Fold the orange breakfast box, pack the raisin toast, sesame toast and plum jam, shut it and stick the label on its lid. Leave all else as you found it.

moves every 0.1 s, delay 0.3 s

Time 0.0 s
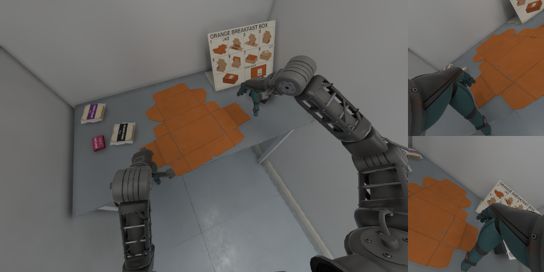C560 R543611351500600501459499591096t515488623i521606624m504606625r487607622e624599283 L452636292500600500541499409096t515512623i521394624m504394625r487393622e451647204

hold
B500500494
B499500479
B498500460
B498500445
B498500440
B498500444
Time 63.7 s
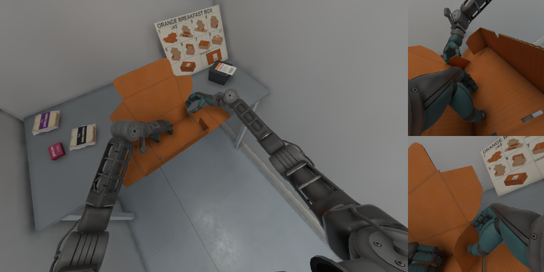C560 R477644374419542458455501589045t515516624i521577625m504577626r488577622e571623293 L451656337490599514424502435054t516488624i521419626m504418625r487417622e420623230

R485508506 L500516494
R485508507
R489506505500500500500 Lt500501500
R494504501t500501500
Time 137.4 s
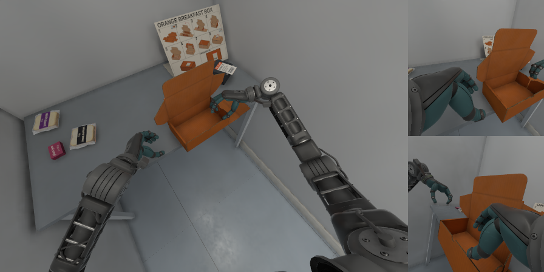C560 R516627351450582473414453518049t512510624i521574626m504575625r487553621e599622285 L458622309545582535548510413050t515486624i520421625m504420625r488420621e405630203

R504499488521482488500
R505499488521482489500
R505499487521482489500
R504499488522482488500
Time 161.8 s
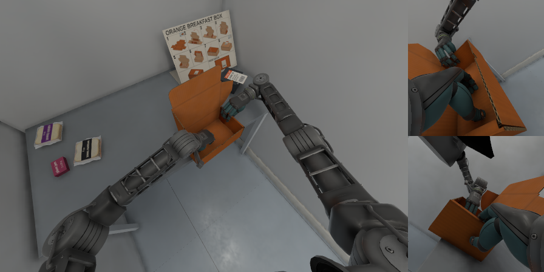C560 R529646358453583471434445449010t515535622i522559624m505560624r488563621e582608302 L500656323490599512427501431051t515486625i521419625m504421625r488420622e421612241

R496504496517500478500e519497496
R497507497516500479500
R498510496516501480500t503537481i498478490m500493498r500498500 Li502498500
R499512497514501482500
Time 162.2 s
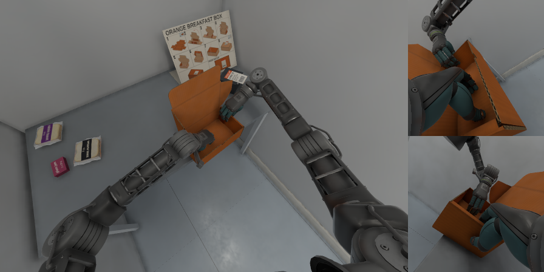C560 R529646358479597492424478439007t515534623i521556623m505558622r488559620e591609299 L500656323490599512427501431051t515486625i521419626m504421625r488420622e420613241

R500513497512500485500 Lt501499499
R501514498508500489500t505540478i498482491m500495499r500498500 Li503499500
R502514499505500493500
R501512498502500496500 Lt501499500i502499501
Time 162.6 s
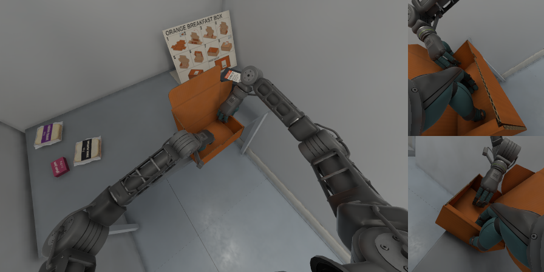C560 R528647358504599512422510439007t516533624i522555623m505556621r488556620e594608298 L501656323490599512427501431051t515486624i521419625m504421625r488420622e421612241

Li502499501
hold
hold
hold
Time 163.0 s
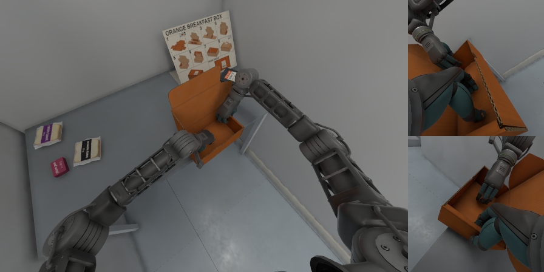C560 R528647358511598518423520440003t516536623i522554623m505555621r488556620e594607298 L501656323490599512427501431051t515486624i521420625m504421625r488420622e420613240

R502506499495500506500 L499501497499500502500t500498501i502500502
R502501499491501511500t504533483i497485493m500497499r500498500 L499491499500500500500
R498500499492502509500t503530485i497486494 L495490501500501500500
R492501498497503504500t503527487i499486494m500497499 L488492503500503500500t500501500i499501499e492491501
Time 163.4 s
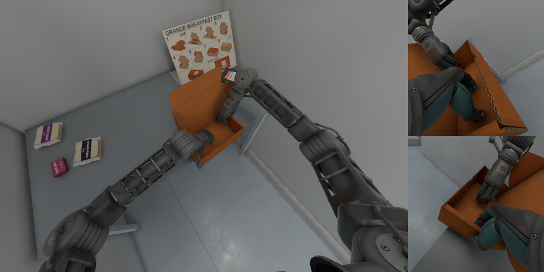C560 R528647358511598518423520440003t516536623i522554623m505555621r488556620e594607298 L501656323490599512427501431051t515486624i521420625m504421625r488420622e420612240

R483501498500505501500t505525489 L476497504500505501500i498501499
R476501497500507500500t505524490i502486495 L467499505500507500500
R470502495500509500500t504523490i500487495 L460501505499509500500
R467502495500510500500m500497499 L457500506500510500500
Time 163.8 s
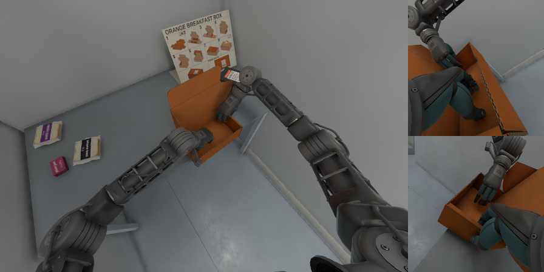C560 R527647358501600510420506441004t515537622i519556623m504557623r488557621e593608299 L497653324491599513426502433049t515485625i522420626m504421625r488420622e417610241

R468502495500510500500t503523490i499488495 L459500506500510500500
R472502495500509500500 L463500505500509500500
R479502496500506500500t503522491 L472500504500506500500
R486502497500504500500 L482501502500504500500
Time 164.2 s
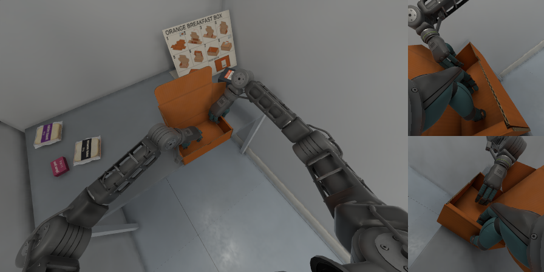C560 R515647356502600509413506451004t515537623i520556624m504557623r488557621e588610299 L482653327492599514418501443050t515486625i521421626m504421625r488420622e409607236

L492501501
R498502499 L497501500
hold
hold
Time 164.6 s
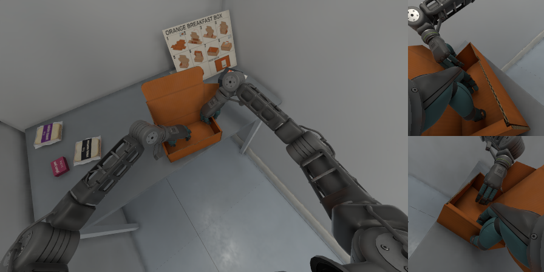C560 R507647355503600509409506458004t515537623i521555624m504557623r488557621e585611299 L472653328494599514413502450050t515486625i521421626m504421625r488420622e407607235

B504501500
B515503500
B532506500
B547509500
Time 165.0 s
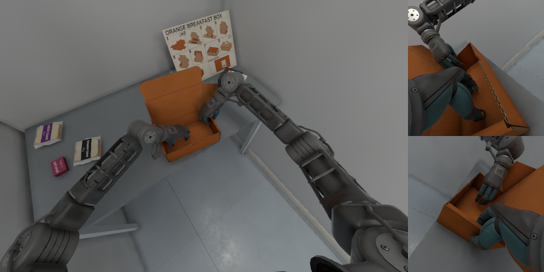C560 R507647355503600509409506458004t516537623i521555624m504557623r488557621e584611299 L472653328494599514413502450050t515486625i521421626m504421625r488420622e406606235

B555510499
B556510499
B549509499
B536507500
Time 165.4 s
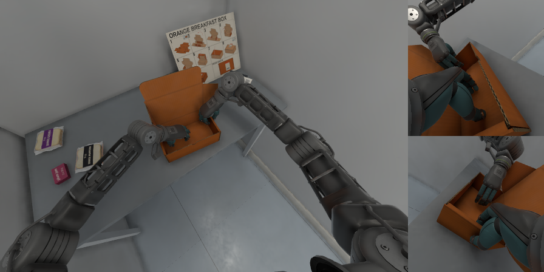C560 R507647355503600509409506458004t516537623i521555624m504557623r488557621e585612299 L471653328493599514413501450050t515486625i521421626m504421625r488420622e407607235

B519504500
hold
hold
hold
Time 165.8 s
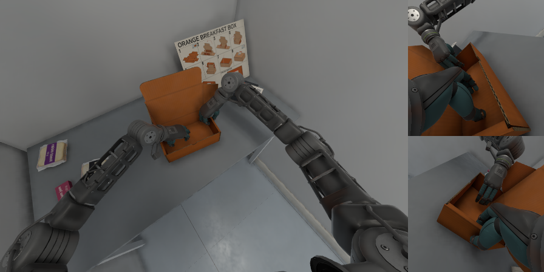C560 R507647355503600509409506458004t516537623i521555624m504557623r488557621e585612299 L471652329493599514413501450050t515486625i521421626m504421625r488420622e407607234

Rt503521491
hold
hold
hold
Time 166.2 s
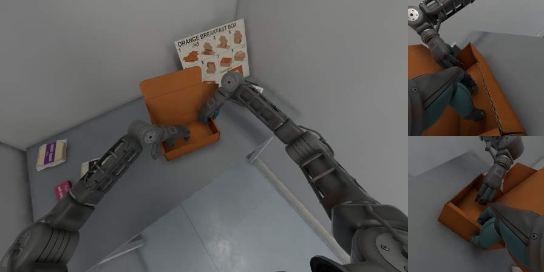C560 R507647355503600509409506458004t516537623i521556624m504557623r488556621e585612299 L472653328494599514413501450050t515486625i521421626m504421625r488420622e406607235

R500499500499500501500t502514495i499492497m500498499r500498499 L501504500
R501498500499501502500t500503499i500498499m500499500r500499500 L502508500499500501500
R502496500499501504500t500498500i500501500m500502500r500502500 L502511500499500502500
R503492500498502505500t500497500i500504500m500504500r500504500 L502511501
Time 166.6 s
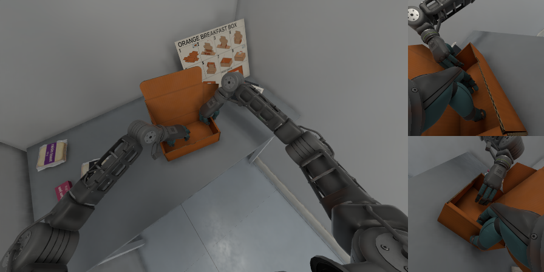C560 R507647355502600508409506458004t516537623i521556624m504557623r488556621e585612299 L472653328493599514413502450050t515486625i521421626m504421625r488420622e407607235

R505474501495507505500t500493500i500507500m500507500r500509500 L503511501499500501500
R507455501491513505500t500479501i500522501m500518502r500516500 L502514500i500499500
R515451503489519506500t500482501i500519501m500517502 L500514499498500502500
R522461504488523507500m500513502r500513500 Li500495501
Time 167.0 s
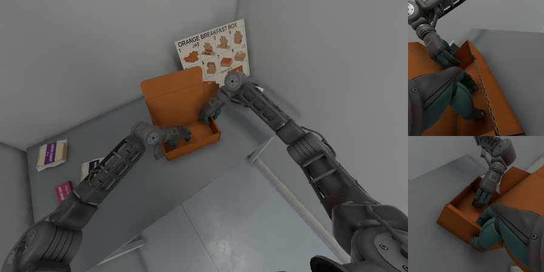C560 R508643355497600504407499462012t516533623i521560624m504561623r488561621e587612299 L473656329492599514413500450049t515486625i521423625m504421625r488420622e408607236

R527476505487526508500t499496500r500508500 Li500494501
R529487507487527508500 L498514497499499502500t499498500i500492501
R531494508487527507500m500501500 Li500491501
R531495508488527507500
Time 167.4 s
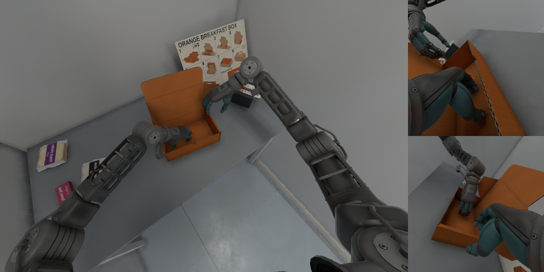C560 R515626356486599491401486493048t515515624i521579625m504578625r488578621e595610297 L473656329493599513413500450049t515487624i521425624m504421625r488420622e409608236

R531494508488527508500 Lt500498500i501490502
R531495508488526508500 Lt500498500i501489502
R527495509487526507500
R520495511487526506500 Lt500498500i501488501
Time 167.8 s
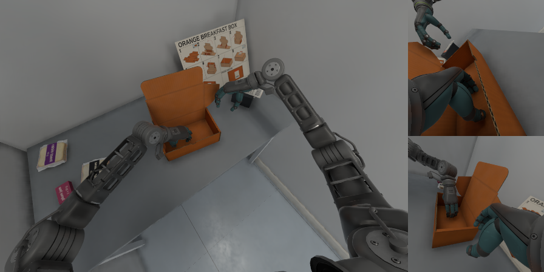C560 R526623359470594483408477533049t515514624i521579625m504579626r488579621e607612289 L473656329492599513413500450049t515487624i521425624m504421625r488420622e409608236

R505496517485526505500 L499514498i501487501
R492497523484525503500 Li501486501
R479498530485521502500
R473499532489516502500 Li501485501
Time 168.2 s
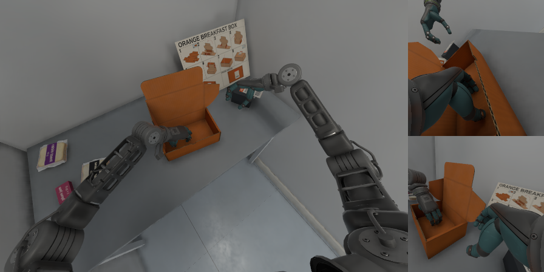C560 R533621364455587479429479567049t515514624i521579625m504579626r488579621e614612284 L473656329493599514413501450048t515486624i521424625m504421625r488420622e409608236

R468500520494509501500 Li500485501
R467501502 Li500484501
R479501482504500500500e503504495 Li500483501
R494502471509498501500e522506482 Li500483501
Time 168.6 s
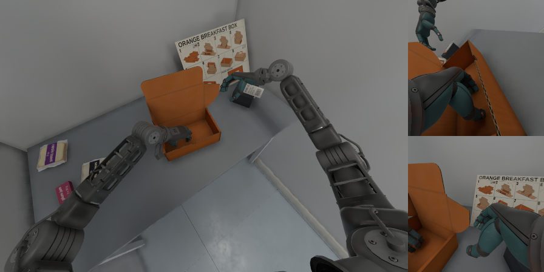C560 R523620375447582476447490584049t515514624i521579625m504579626r488579621e604611291 L473656329493599514413501450048t515485624i521424625m504421625r488420622e409608236

R506504465514497503500 Lt500501500i500483501
R508505465518496504500 Li500483500
R503506466523496506500 Li500481500
R495507468527496508500
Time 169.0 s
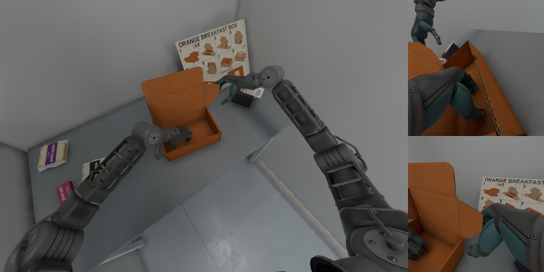C560 R518621366446583485446480582050t515514624i521580625m504579626r488579621e610614286 L473656329493599514413501450047t515485624i521424625m504421625r488420622e409608235

R486508472528497510500 Li500480500
R478507477528500511500i500497501 Lt500501500
R471505485525505510500i501496501e480537470 Li500479500
R467503492522510508500i501497500e461545471
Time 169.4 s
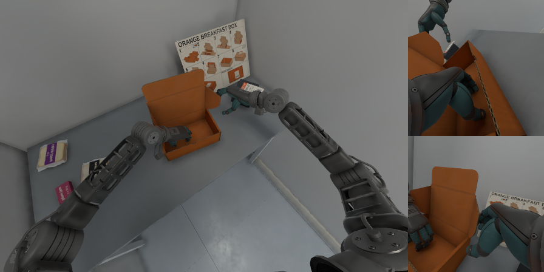C560 R516623355439578511446448567050t515514624i520581625m504579626r488579621e619620271 L473656329493599514413501450048t515485624i521424625m504421625r488420622e408608236

R466502499518511506500e449546474 Li501478499
R469502504515511504500i501501500 Li501478499
R474503509512509501500i501503500 Li501478499
R478503510509508500500
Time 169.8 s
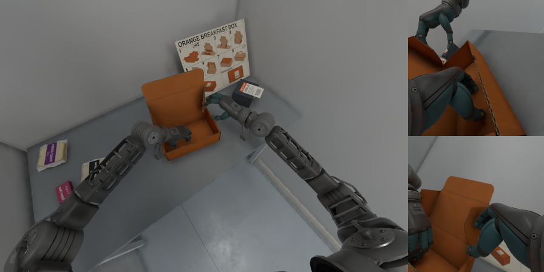C560 R503624352433563540460424551048t515514624i521576625m504579626r488579621e606636259 L473656329493599514413501450049t515486624i521422626m504421625r488420622e409608236

R483503511506506500500i501504500
R486503510503504500500 Lt500497500i501490499
R489503510i500502500m500501500 Lt501485498i501508500m500504499
R492503510i499500500m500502500 Lt502473494i501519499m500508498
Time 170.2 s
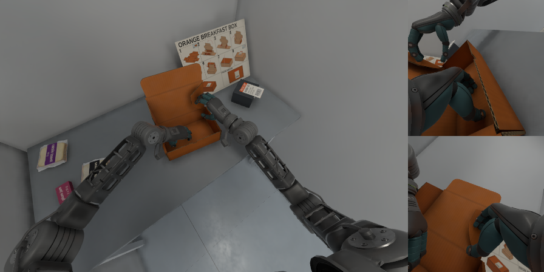C560 R494624357438555555467417545049t515514624i522578625m504578625r488579621e589645254 L473656329493599514414501450056t515486624i520409626m504421625r488420622e409608236

R496502507 Lt504462489i500526498m500510497
Rr499502501 Lt502478494m500506499
R499501499500500500500m500503501 Lt499524505i502507501m500493502
Li502501501
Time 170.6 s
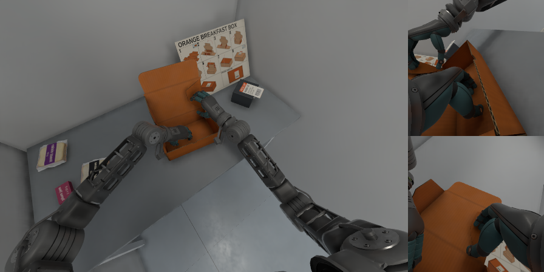C560 R491625361439555557467417544049t515514624i521580625m504578625r488579621e583645256 L474656330493599514414502450025t516462619i519415625m504428623r488420622e409608236

Rm500501501
Rr500502501 Lt499513501i503500501
Lt500510501
R500501498499499500500 Lt500509501
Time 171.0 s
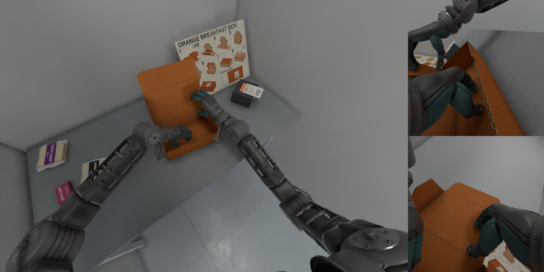C560 R491625361439554557467416544050t515514624i521579625m504579625r487579622e583645256 L474656330493599514414501450042t515478624i520422625m504422625r488420622e409608236

R506500493498498500500r500503500
R513499487496497499500m499501500 Lt501505500i502500501
R519498483494497499500 Li502500501
R520498482494497499500r500500499
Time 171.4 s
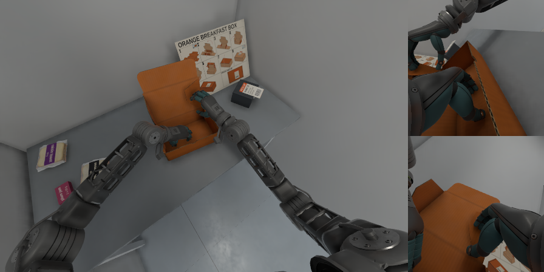C560 R491625360438555556467417544050t515514624i521579625m504579626r487579622e585645256 L474656330493599514414501449050t514486624i521421625m504421625r488420622e409608236

R522497487493495499500r500499500
R523498492491492498500m501500500 Lt501500500
R525498497490491498500m501499500r500499500 Lt500499500
R525498499490491498500 Lt500498500
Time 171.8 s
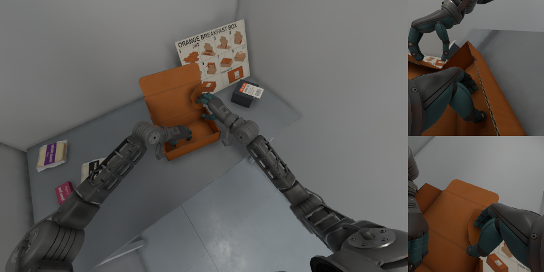C560 R499624354436560549463421549050t515514624i521579625m503580626r487581621e595643255 L473656330493599514414501449054t515489624i521420625m504421625r488420622e409608236

R523498502490492497500 Lt500497500
R521498506490493496500e528467521 Lt500497500
R519498510491493495500 Lt500496500
R517499510491494495500
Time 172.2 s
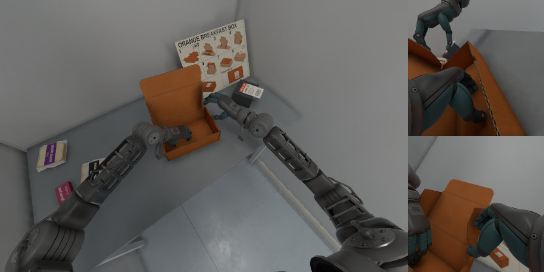C560 R508623353434567532455429554049t515514624i521579625m504579626r487580621e614629263 L473656330493599515414502449053t515489624i521420625m504421625r488420622e409608235

R512499506 Lt500496500
hold
hold
hold
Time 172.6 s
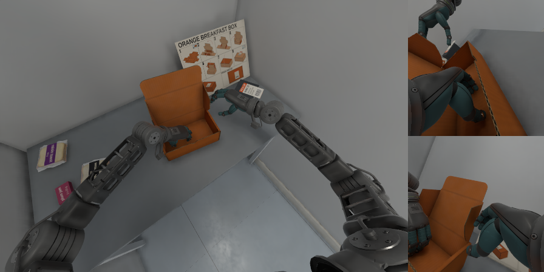C560 R515622357436574520446438558050t515514624i521579625m504579626r487580621e619620269 L473656330493599514414501449050t515487624i521421625m504421625r488420622e409608235

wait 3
R501502497
hold
Li501501501
R500501498
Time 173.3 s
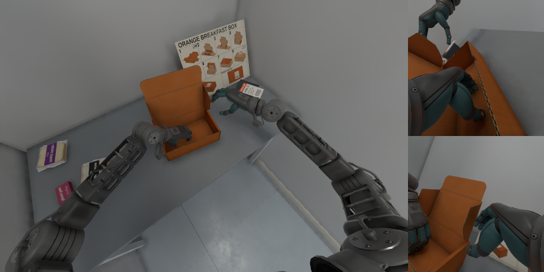C560 R515622357436574520447438558050t515514624i521579625m504579626r487580621e619620269 L473656330493599514414501449049t515485624i521420625m504421625r488420622e409608235

hold
hold
L497490491t501512501i502488501m500488500r500489499
L497467487t501527499i503474499m500476500r500478500
L498445488t500527498i501472496m500475500r500475500
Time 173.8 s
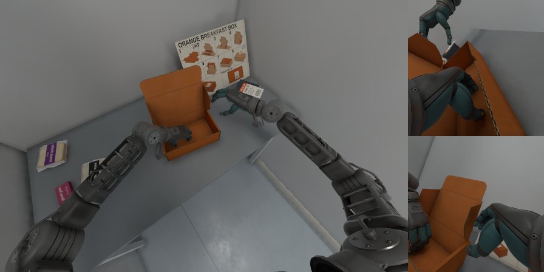C560 R515622357436574520447439558050t515514624i521579625m504579626r487580621e619620269 L473656330493599514414502450049t515485624i521421626m504421625r488420622e409608235

L498440489499498501500t500516498i499485497
L493445486499492499500i498497499e482477496
L488456479498485498500t500501500
L481474475497478496500i499501500
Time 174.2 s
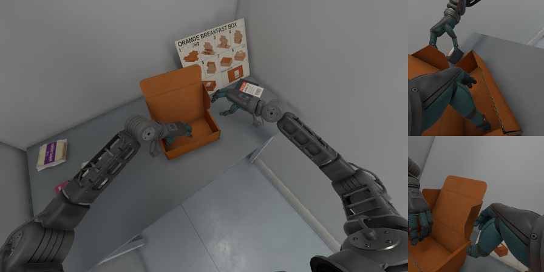C560 R515622357436574520447439558050t515514624i521579625m504579626r487580621e619620269 L472638325491599513414499449096t515512623i523393624m504395626r488395622e404601236

L478489473497473495500
L477498473497470494500
L477499472496469494500
R500501500 L476499472496469494500
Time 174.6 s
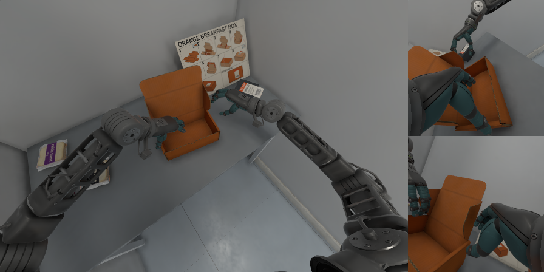C560 R515622357436574519447439558050t515514624i521579625m504579626r487580621e619620270 L465626316493599507431500427096t515513623i521394624m504394625r488393622e395597229

L477500474496472495500
L485500483498482497500
L495500493499492499500
L500500500
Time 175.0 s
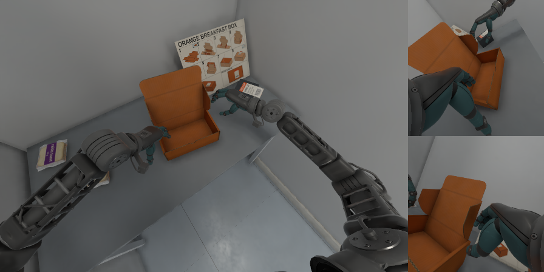C560 R515623357436574519447439558050t515514624i521579625m504579626r487580621e619620270 L456625305499600501467501406096t515513623i521394624m504394625r488393622e388599217

hold
hold
Le503507500
Le510521500
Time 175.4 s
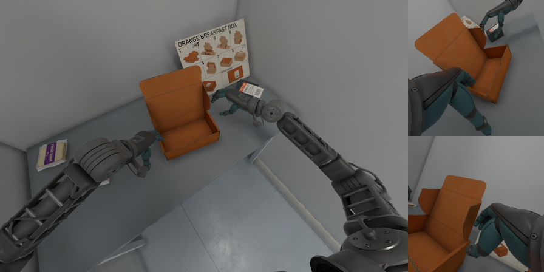C560 R515623357436574520446439558050t515514624i521579625m504579626r487580621e619620269 L455625303500600500474500403096t515513623i521394624m504394625r488393622e387599215

Le517533500
Le523538500
L501500500e526538500
Le529537501
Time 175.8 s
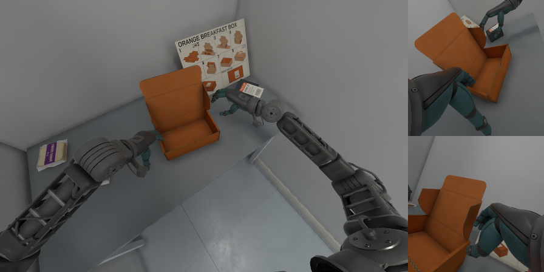C560 R515623357436574519447439558050t515514624i521579625m504579626r487580621e619620269 L455625303500600500474500403096t515513623i521394624m504394625r488393622e390606215

Le532536502
Le535534502
Le538532502
Le540529502
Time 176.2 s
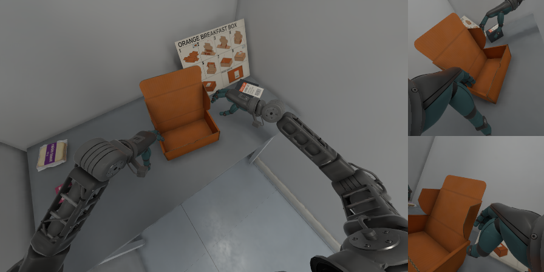C560 R515623357436574519447439558050t515514624i521579625m504579626r487580621e619620269 L455625303500600500474500403096t515513623i521394624m504394625r488393622e402621215

Le543526503
Le539521503
hold
L500501500
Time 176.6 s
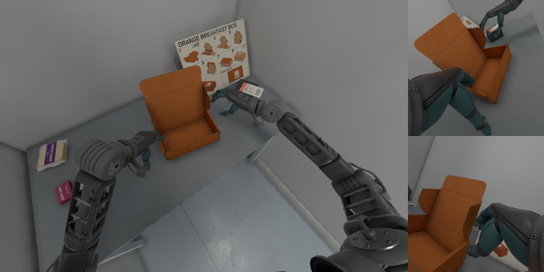C560 R515623357436574520446439558050t515514624i521579625m504579626r487580621e619620269 L455625303500600500474500403096t515513623i521394624m504394625r488393622e418633216

L499500500
L500500500500501500500
hold
L498500500500500500500
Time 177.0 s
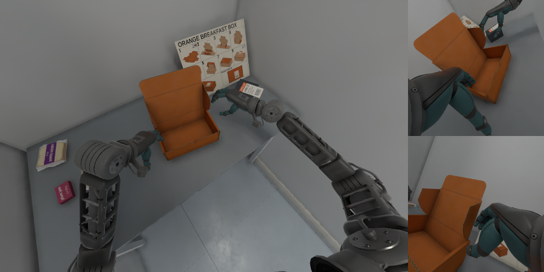C560 R515623357436574519447439558050t515514624i521579625m504579626r487580621e619620269 L455625303500600500474500403096t515513623i521394624m504394625r488393622e423635217

L478502502500497501500
L456503504500493502500e488498492
L442504505500491502500
L439505505500491502500
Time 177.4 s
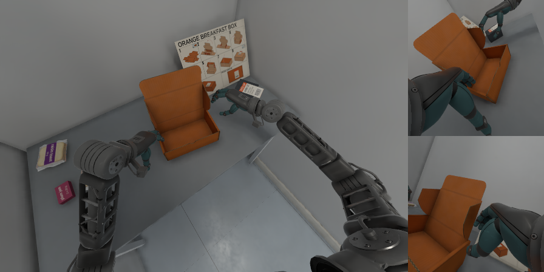C560 R515623357436574520446439558050t515514624i521579625m504579626r487580621e619620269 L452626303500600500475500403096t515513623i521394624m504394625r488393622e422635216

L439505505500491503500
L440505506500491503500
L440504506500491503500
L440504506500491502500
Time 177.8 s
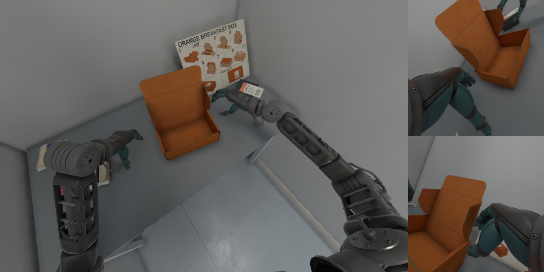C560 R515623357436574519447439558050t515514624i521579625m504579626r487580621e619620269 L428628305497600500487499401096t515513623i521394624m504394625r488393622e415633212

L440504505500491503500
L440505505500491503500
L440505505500491503500
L440504505500491502500
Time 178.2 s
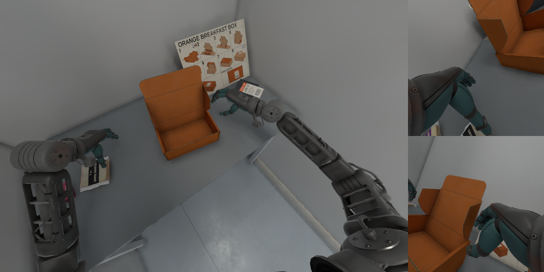C560 R515623357436574520447439558050t515514624i521579625m504579626r487580621e619620269 L404629308494600499499498400096t515513623i521394624m504394625r488393622e408630210

L440504505500491503500
L440504506500491503500
L440505506500491503500
L440504505501491503500
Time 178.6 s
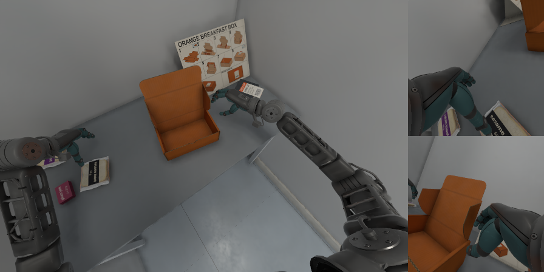C560 R515623357436574520447439558050t515514624i521579625m504579626r487580621e619620269 L380631310491600497512498401096t515513623i521394624m504394625r488393622e403624210

L440504505501491503500
L440505505500491503500
L441506506500491503500
L443510506500491503500
